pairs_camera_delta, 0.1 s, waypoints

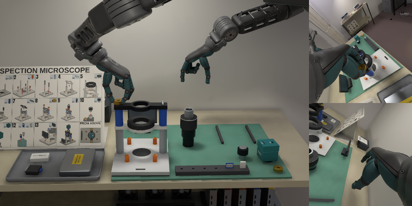R 153 -89 1684, 0 94 35, -97 -8 24, 54, tips 15 -1 124, 15 94 125, 6 43 74, -10 41 66. L -117 -13 1435, 1 94 35, -100 -1 6, 20, tips 17 -29 124, 23 -64 125, 6 -63 125, -10 -43 55. Base. Camera 701, -1 -94 -35

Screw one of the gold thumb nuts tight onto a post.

R: position x=+0 y=-1 z=-1 rotation rx=-0.1 ry=-0.7 rz=-0.1 grip=+1 thumb thumb_x=+0 thumb_y=-1 thumb_z=+0 index index_x=+0 index_y=+0 index_z=+0 middle middle_x=+0 middle_y=+0 middle_z=+0 ring ring_x=+0 ring_y=+0 ring_z=+0 | L: position x=-2 y=+1 z=-2 rotation rx=-0.6 ry=+1.5 rz=+1.2 grip=-14 thumb thumb_x=+1 thumb_y=+0 thumb_z=+0 index index_x=+0 index_y=+0 index_z=+1 middle middle_x=+0 middle_y=+1 middle_z=+0 ring ring_x=+0 ring_y=+0 ring_z=+0
